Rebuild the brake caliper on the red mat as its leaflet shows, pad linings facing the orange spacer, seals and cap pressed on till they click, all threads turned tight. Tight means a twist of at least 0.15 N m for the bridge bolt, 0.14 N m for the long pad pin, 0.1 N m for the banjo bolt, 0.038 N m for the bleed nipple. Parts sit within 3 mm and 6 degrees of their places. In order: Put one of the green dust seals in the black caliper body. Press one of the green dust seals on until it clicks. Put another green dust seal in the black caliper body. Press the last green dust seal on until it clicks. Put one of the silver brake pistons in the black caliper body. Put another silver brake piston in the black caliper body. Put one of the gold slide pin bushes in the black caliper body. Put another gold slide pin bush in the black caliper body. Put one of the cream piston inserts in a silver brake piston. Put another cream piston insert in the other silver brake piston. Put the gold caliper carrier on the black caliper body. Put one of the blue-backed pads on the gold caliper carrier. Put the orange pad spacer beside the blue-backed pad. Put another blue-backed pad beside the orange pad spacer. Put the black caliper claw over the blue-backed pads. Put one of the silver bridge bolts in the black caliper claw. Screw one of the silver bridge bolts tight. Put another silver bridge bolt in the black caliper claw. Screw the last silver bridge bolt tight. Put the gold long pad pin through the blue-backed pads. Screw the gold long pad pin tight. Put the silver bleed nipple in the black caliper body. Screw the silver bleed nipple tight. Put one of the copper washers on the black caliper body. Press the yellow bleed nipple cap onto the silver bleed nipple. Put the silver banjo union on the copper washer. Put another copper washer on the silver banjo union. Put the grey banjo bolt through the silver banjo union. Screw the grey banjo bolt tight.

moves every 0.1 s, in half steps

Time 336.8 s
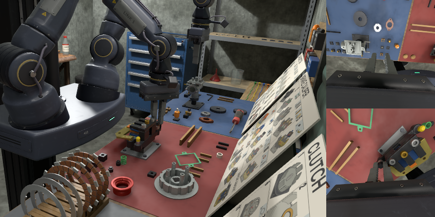C520 R501585453500600500406500465012e443479474 L535549524500600500460500408021e466466551

R496500498499612498500
R496500498497612500500
R496500498498612501500
R496500498500610500500e499540544
R496500498500612500500
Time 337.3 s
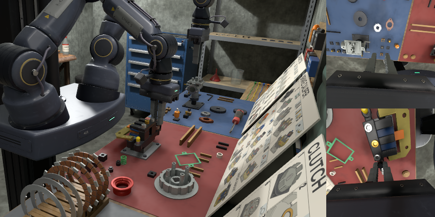C520 R501585453500600500422500563012e442488487 L535550524500600500460500408021e466466551

R496500498500614500500
R498500497498614501500e502544538
R498500497498612501500
R498500497499604498500
R498500497499568498500e500528522
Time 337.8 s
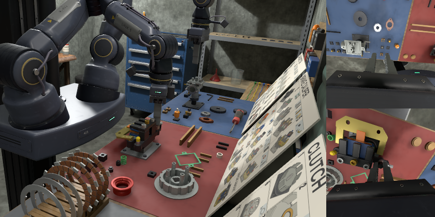C520 R501585454500600500514500599012e442499496 L535549524500600500460500408021e466466551

hold
R497498500500488500500
hold
hold
hold
hold
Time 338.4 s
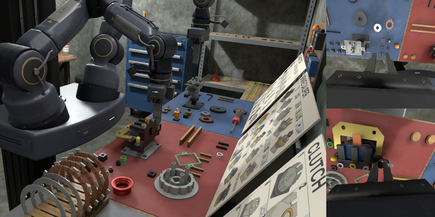C520 R501585454500600500517500598012e442500497 L535550524500600500460500408021e466465551

R497498500500498500510
R497498500500500500506
R497498500500500500500
hold
hold
hold
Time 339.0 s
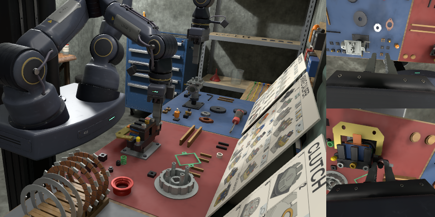C520 R501585454500600500517500599018e442499497 L535549524500600500460500408021e466465551

R499486498
R499460498
R493428493500490500500
R485402481500472500500
R473400465500444500500
